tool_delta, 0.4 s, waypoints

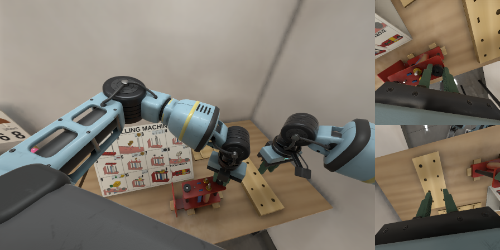R 297 435 247, -1 100 1, -98 0 -21, 28. L 122 462 219, -3 100 -1, 90 2 -43, 26. Base. Camera 616, 0 65 76, 100 0 0

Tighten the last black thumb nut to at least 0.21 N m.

R500500500 L501500500500501574489
